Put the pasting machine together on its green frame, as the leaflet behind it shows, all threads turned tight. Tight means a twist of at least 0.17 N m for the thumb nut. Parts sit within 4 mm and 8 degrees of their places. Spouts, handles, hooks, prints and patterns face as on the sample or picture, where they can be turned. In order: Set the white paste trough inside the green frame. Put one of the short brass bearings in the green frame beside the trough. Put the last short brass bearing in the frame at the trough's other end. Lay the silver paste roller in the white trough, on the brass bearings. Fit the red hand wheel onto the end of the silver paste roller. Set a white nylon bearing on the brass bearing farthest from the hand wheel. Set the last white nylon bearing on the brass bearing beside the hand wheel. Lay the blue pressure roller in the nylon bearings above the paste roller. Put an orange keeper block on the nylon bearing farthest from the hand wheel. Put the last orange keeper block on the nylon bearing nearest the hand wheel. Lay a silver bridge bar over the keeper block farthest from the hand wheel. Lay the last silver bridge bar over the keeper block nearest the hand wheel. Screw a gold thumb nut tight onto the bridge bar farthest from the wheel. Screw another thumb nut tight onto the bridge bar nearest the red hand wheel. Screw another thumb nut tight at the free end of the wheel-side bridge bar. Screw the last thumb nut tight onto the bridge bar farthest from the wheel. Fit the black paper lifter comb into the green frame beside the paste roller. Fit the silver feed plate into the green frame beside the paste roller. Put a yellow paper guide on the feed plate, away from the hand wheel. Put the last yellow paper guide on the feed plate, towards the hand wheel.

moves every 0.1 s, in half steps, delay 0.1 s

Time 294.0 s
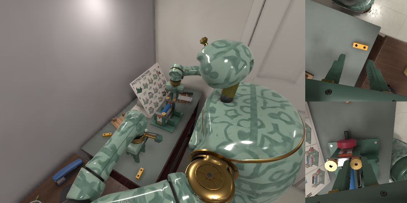C539 R536655440501600500590499456022e604612461 L485650331500600500460500408044e455605265

R500498497499546501500
R500498497499540501500
R500498497499526501500
hold
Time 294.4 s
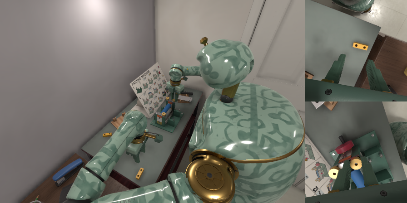C539 R536655440501600500571499430022e603614461 L485650331500600500460500408044e455605265

hold
R499498496499450501510
R499498496499408501500
R501498499501432501500
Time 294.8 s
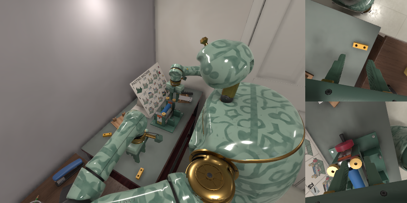C539 R536655440501600499585499447032e603614461 L485650331500600500460500408044e455605265

R503500500501478501482
R500500500500514500500
R501500499499534499500
R501500499499542499500
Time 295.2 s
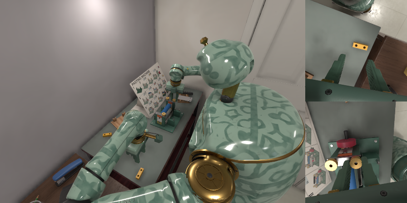C539 R536655440500600500591500458023e604612461 L485650331500600500460500408044e455605265

R501500499499544499500
R501500499499544499500
R501500499499542499500
R501500499499528499500
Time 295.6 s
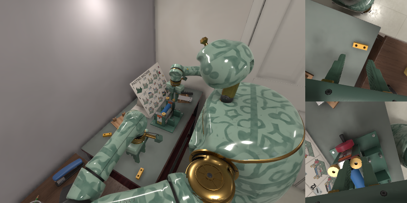C539 R536655440500600500574500433023e603614461 L485650331500600500460500408044e455605265

hold
hold
R501500499500504500510
R501500499500504500508
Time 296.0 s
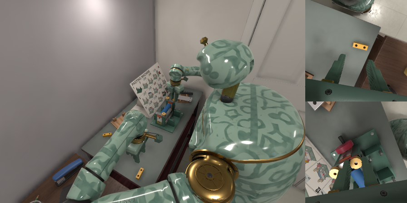C539 R536655440500600500569500427023e603614461 L485650331500600500460500408044e455605265

hold
hold
R500496500
R500480500500496500500
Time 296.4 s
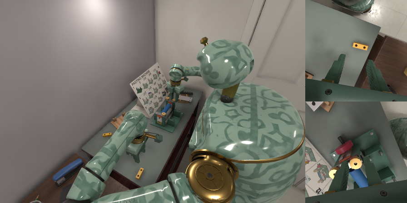C539 R536655440500600500568500426031e603614461 L485650331500600500460500408044e455605265

R499464499500490500500
R497464500500480500500
R497472503500472500500
R496478507500468500500
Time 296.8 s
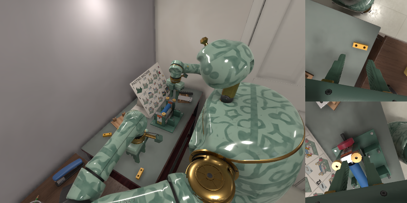C539 R535649440500600500575500434031e602612462 L485650331500600500460500408044e455605265

R494480511500466500500
R493480513500466500500
R493482513500466500514
R491484511500466500500
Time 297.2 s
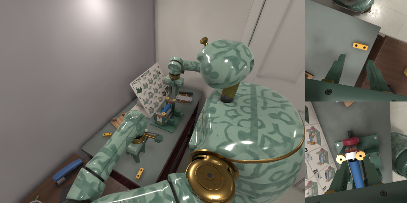C539 R534645443500600500589500455031e601610462 L485650331500600500460500408044e455605265

R490486513500464500500
R490488515500464500500
R490490515500466500500
R491498514500470500500
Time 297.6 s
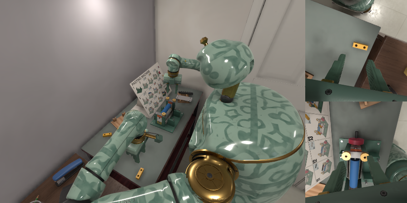C539 R532642446500600499598500480045e599608463 L485650331500600500460500408044e455605265

R493506513500476500500
R496510507501482501500
R497512503501490501500
R500510500500496500500
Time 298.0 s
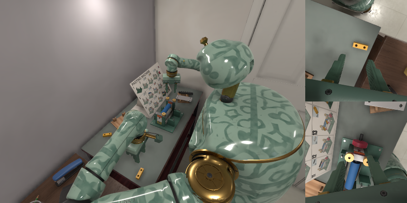C539 R530643448500600500600500497045e598607463 L485650331500600500460500408044e455605265

hold
hold
hold
B500502496
B498506484
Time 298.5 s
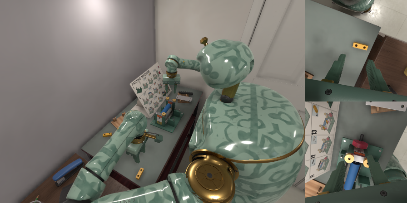C539 R530644448500600499600500498045e598608463 L485650331500600500460500408044e455605265

B496512467
B495518452
B494522441
B493524434
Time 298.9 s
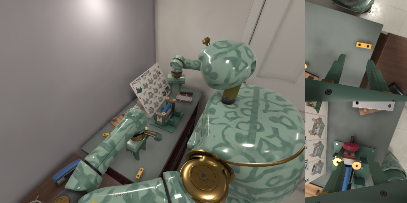C539 R540645447500600499599500489045e610608456 L485650335500600500452500412044e450605272

B493525433
B494524437
B494520446
B496515459
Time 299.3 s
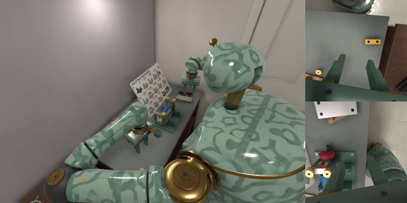C539 R563644442500600500595500470045e632608437 L486650343500600500436500423044e439605288

B497509476
hold
hold
hold
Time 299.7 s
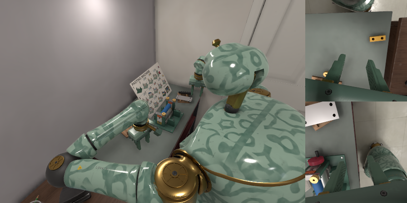C539 R572644438500600500592500462045e641608428 L487650346500600500430500429044e436605295

hold
hold
E505499
E523492
E545484
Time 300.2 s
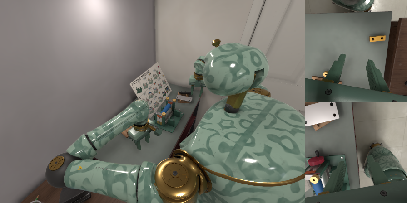C539 R571644439500600499593500462045e641608428 L487650346500600500430500429044e436605295

E556480
E546484
hold
hold
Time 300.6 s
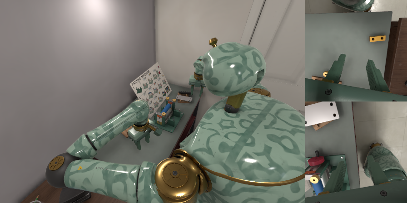C539 R571644439500600499593500462045e641608428 L487650346500600500430500429044e436605295

hold
hold
hold
hold
R502482501500496500500 L500484500500492500500
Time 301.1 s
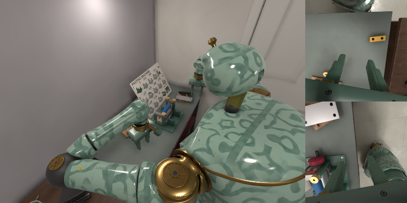C539 R571644439500600499593500462045e641608428 L487650346500600500430500429044e436605295

R502466507500488500500 L498468506500482500500
R504470527500478500500 L495470519500470500500
R509486546500468500493 L492484532500458500500
R511506563500456500500 L490498541500448500500
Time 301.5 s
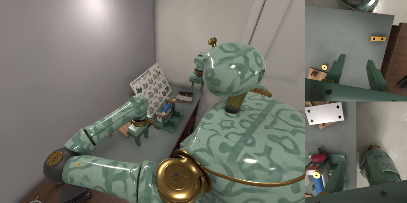C539 R572639443500600499596500474045e640606429 L486645349500600500443500418044e436600296

R513522570500446500500 L490508541500442500500
R513528570502442501500 L492514539500442500500
R511532566502440501500 L491516537500442500500
R511532563503440500500 L491516534502442501500
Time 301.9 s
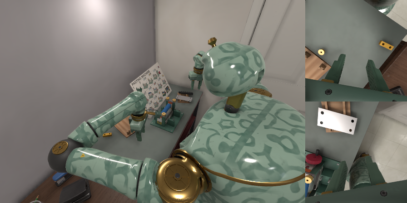C539 R575644457499600499599501513038e639605429 L484647358500600500482500402044e438597301

R511532560503440500500 L489518532502440501500
R512532558502440501500 L492518532500440500500
R512532558502440501500 L493518531500442500500e507504521
R511534560503438500500 L492518529502442501500
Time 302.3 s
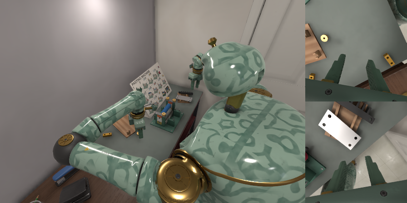C539 R577651470499600499584502555038e637605430 L482651365500600499527499404044e439596306

R511536560503438500500 L493518528500442500500
R511542560502440501500 L493516528500442500500
R511548560502442501500 L493518528502442501500
R509554553503446500500 L492518529502442501500
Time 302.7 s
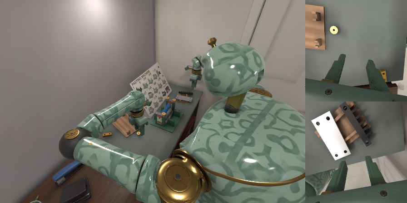C539 R579660484499600499551502586038e631607432 L481655371500600499565500424044e441596310

R506556543503454500500 L492518529501442498500
R504550527501468498500 L493520528500442500500
R502538510500482500500 L493520528500442500500
R502520501502492501500 L493520528502440501500
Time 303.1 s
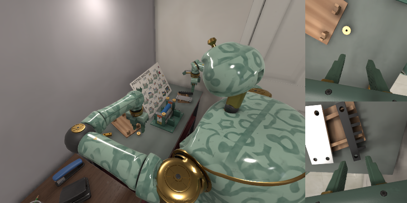C539 R580670492499600499524501597038e624610434 L479660378500600499591500460044e443596315

R500506500 L493522528502440501500
L493524528502442501500
L492526529500442500500
L492530529501442498500
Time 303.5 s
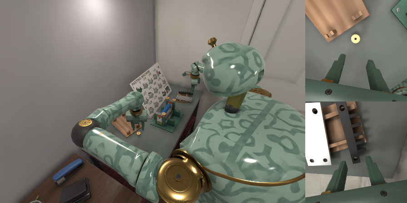C539 R580672492499600500522501598038e623612434 L477665384499600499600501503044e445596320

L493534525500444500500
L494536521502448501500
L496536517502456501500
L497532510502468501500
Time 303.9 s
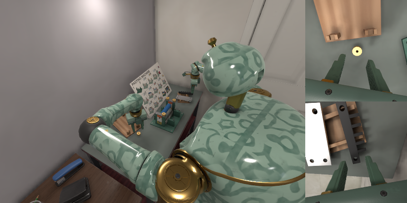C539 R580672492499600500522500598038e623612434 L476673390500600499590501543044e449598325

L500526503500482500500
L500512500501492498500
hold
hold
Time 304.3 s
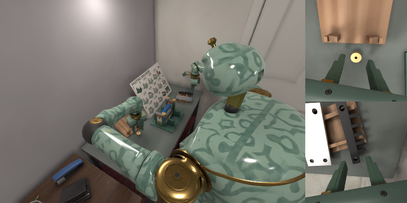C539 R580672492499600500522501598038e623612434 L476678391500600499584500554044e450601326

L501500498
L501502498
L500514500502496501500
L500528500502492501500
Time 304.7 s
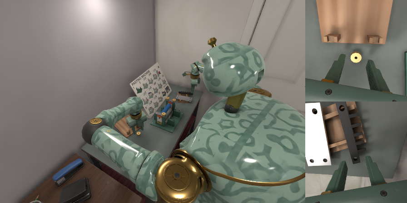C539 R580672492499600500522501598038e623612434 L476678391500600500584500554044e449601326

L501530498
L501524498
L500512500
hold
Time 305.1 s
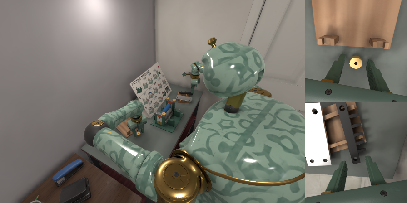C539 R580672492499600500522501598038e623612434 L476684391500600500582500557044e450605327

hold
L501498498499500502471
hold
L501500498500500500500
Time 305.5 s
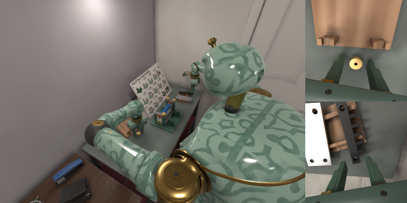C539 R580672492499600500522501598038e623612434 L476684391499600499582501557029e450605327

hold
L501496498
L502478501500498500500
L506456505500494500500
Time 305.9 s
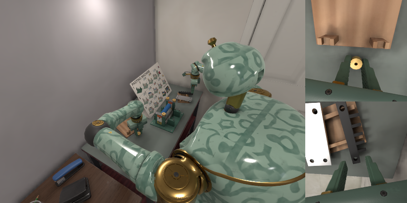C539 R580672492499600500522501598038e623612434 L476684391500600499582501557022e450605327

L522434515500486500500
L538422526500476500500
L551420536500470500500
L560424540500468500500
